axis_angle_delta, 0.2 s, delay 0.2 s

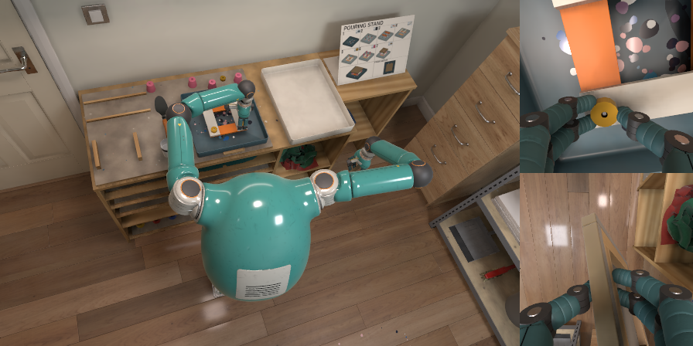R 302 -528 -14, 1 0 -100, 96 27 1, 9, tips 0 -13 144, 12 13 145, -12 11 146. L 530 -11 71, 0 0 -100, 100 -5 0, 18, tips 0 18 145, 12 -18 146, -12 -17 146. Base. Camera -428 199 1476, 44 -17 -88, -12 -98 13

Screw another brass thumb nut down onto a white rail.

right position: 0.0 0.0 0.0; rotation: -0.82 -0.58 0.01 0.1; gripper: 0.0; thumb: 0.0 1.9 -0.9; index: 0.0 -1.7 -0.7; middle: 0.0 -1.4 -0.6
left position: 0.0 -0.1 0.0; rotation: 0.00 0.01 -1.00 53.1; gripper: 0.3; thumb: 0.0 -1.4 -0.6; index: 0.0 1.1 -0.3; middle: 0.0 1.1 -0.4
base: 0.0 0.0 0.0
